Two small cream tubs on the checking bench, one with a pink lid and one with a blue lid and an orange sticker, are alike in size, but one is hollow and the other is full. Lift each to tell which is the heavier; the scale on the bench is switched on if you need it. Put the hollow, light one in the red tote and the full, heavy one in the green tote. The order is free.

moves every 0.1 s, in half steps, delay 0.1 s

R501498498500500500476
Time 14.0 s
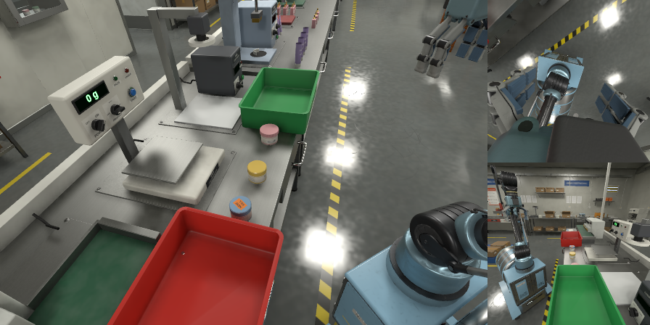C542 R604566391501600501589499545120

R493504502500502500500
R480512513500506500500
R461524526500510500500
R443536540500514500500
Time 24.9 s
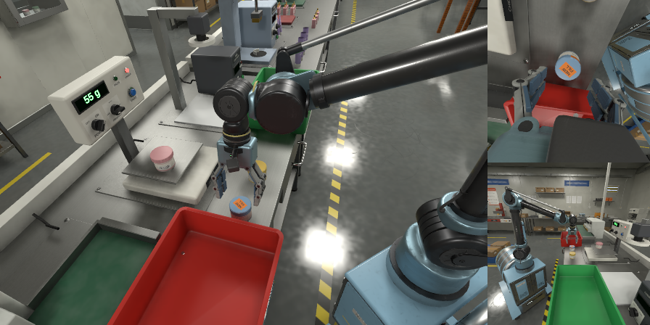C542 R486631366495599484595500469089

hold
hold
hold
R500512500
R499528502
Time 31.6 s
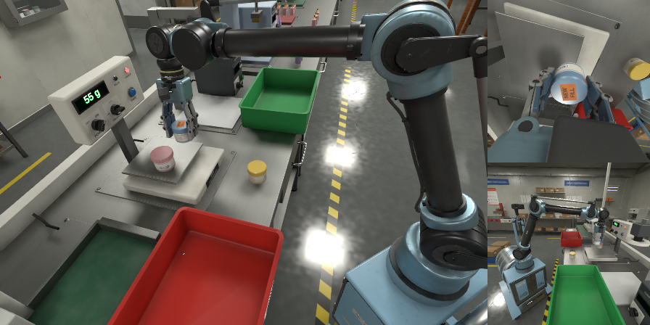C542 R440615420495598483595500469061

R464564528
R483562512
R496548502
R501534498
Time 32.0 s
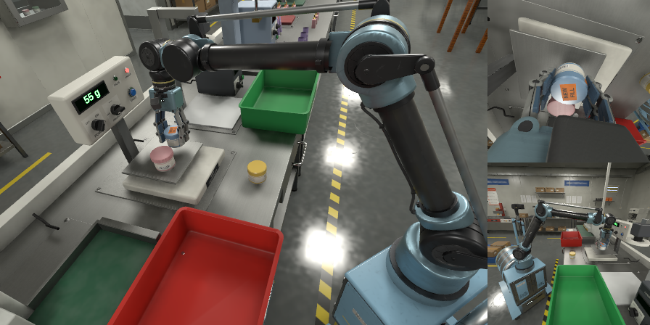C542 R432628426494598483595500469061

R502518497
R501506498500500500519
R500500497
hold
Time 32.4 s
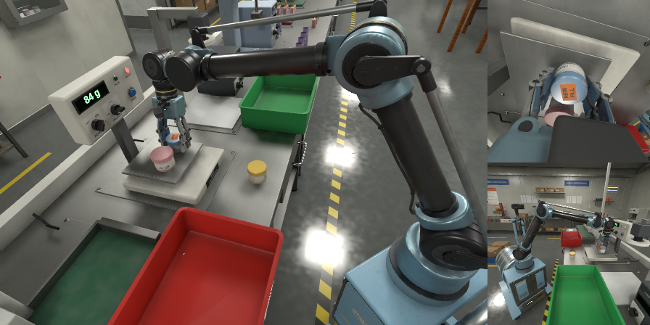C542 R432633427494598484595500469061

hold
R501498498
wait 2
R501498498500500500476
hold
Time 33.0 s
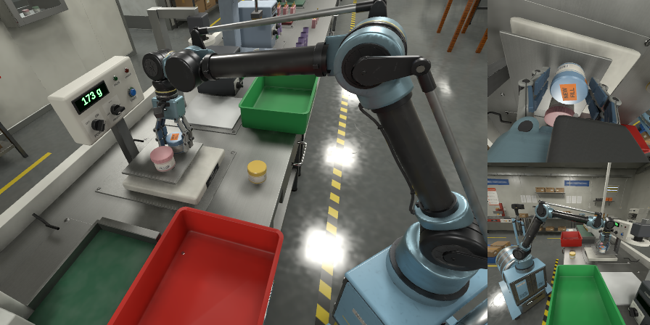C542 R432633426494598483595500469080

hold
hold
hold
hold
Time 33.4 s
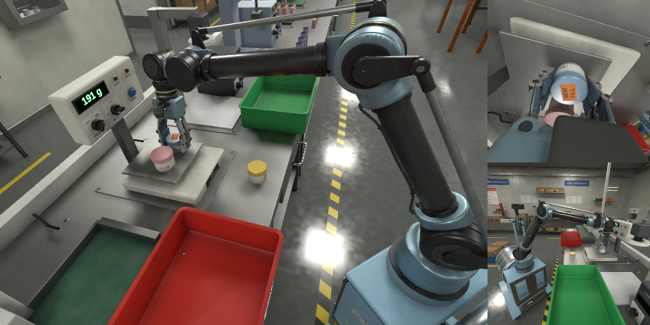C542 R432633427494598483595500469061

R501488498500500500493
R503470500
R516450509
R535436524
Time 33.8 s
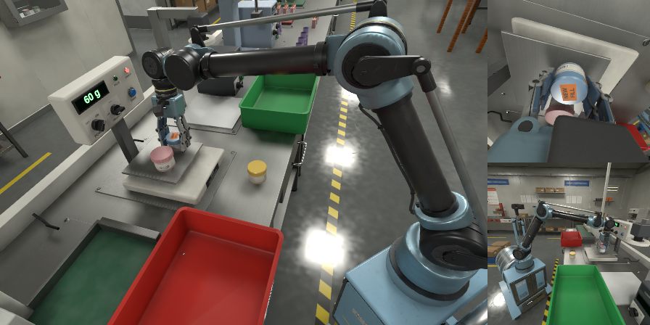C542 R432632427495598483595500469061

R557436540
R575448554
R586464562
R591476566
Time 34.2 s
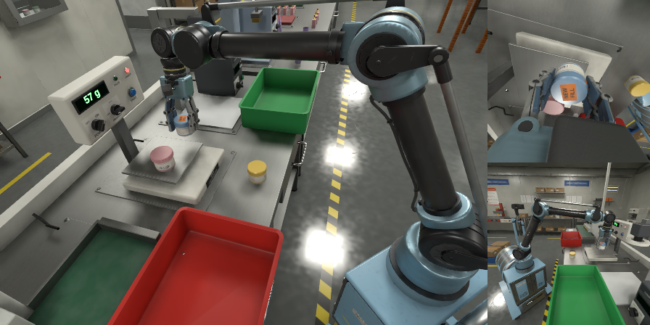C542 R442619435494598483595500469061

R591484566
R591490566
R590494567
R591496568
